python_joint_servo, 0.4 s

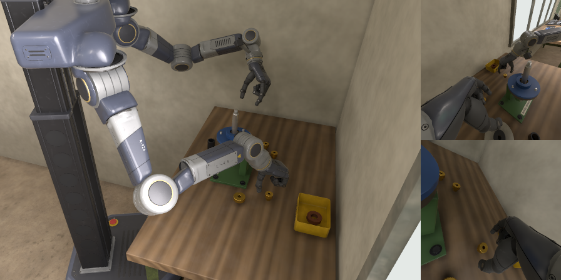R joints 53 47 -84 84 37 -54 16, 558 -195 61, 0 0 -100, 96 27 0, 44, tips 15 6 125, 16 87 126, 7 44 74, -10 40 66, -22 39 59. L joints 30 60 -48 64 85 -90 -23, 540 108 226, -39 -29 -87, -59 80 0, 38, tips 15 -10 125, 15 -83 125, 6 -43 74, -10 -40 66, -21 -40 59. Torso joints 581. Base. Camera 248 -970 821, 11 81 -58, 99 -12 2
right.servo_j([0.933, 0.817, -1.474, 1.473, 0.642, -0.946, 0.283])
right.gripper.move(0.044)
right.move_thumb(0.015, 0.006, 0.125)
right.move_index(0.016, 0.087, 0.126)
right.move_middle(0.007, 0.044, 0.074)
right.move_ring(-0.010, 0.040, 0.066)
right.move_little(-0.022, 0.039, 0.059)
left.servo_j([0.525, 1.042, -0.838, 1.114, 1.487, -1.568, -0.396])
left.gripper.move(0.038)
left.move_thumb(0.015, -0.010, 0.125)
left.move_index(0.015, -0.083, 0.125)
left.move_middle(0.006, -0.043, 0.074)
left.move_ring(-0.010, -0.040, 0.066)
left.move_little(-0.021, -0.040, 0.059)
torso.move(0.581)
base.move(0.000, 0.000, 0.000)

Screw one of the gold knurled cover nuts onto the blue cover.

right.servo_j([0.933, 0.813, -1.477, 1.467, 0.630, -0.939, 0.288])
right.gripper.move(0.041)
right.move_thumb(0.014, 0.010, 0.125)
right.move_index(0.015, 0.083, 0.126)
right.move_ring(-0.010, 0.041, 0.066)
right.move_little(-0.021, 0.039, 0.059)
left.move_thumb(0.015, -0.011, 0.125)
left.move_ring(-0.010, -0.041, 0.066)
left.move_little(-0.022, -0.040, 0.058)
